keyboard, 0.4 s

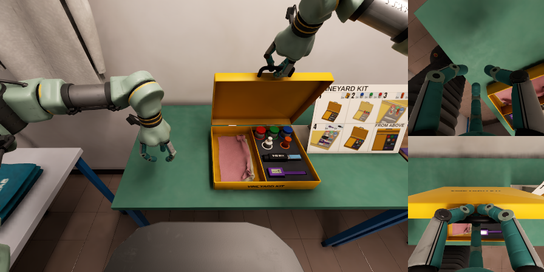R 228 241 521, -1 88 48, 87 24 -43, 7, tips 0 -12 146, 9 6 147, -10 6 147. L -142 449 344, 0 100 0, -1 0 100, 35, tips 0 26 146, 22 -13 147, -22 -13 147. Base. Head 0 46. Camera 619, 0 72 69, 100 0 0

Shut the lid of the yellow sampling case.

R> a1 f10 s28 k3 L> x1
